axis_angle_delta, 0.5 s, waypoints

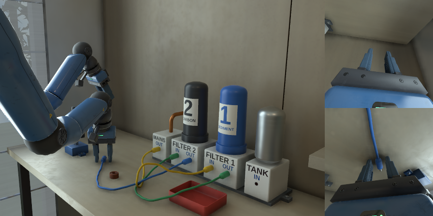R 468 189 17, 9 18 -98, -88 48 0, 38. L 571 390 214, 50 15 -85, -19 98 6, 36. Base. Camera 83 -827 410, 52 83 -19, 85 -53 1

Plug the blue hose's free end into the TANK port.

right position: 0.0 -0.1 -0.2; rotation: 0.11 -0.11 -0.99 0.5; gripper: 0.0
left position: 0.0 0.0 0.0
base: 0.0 0.0 0.0
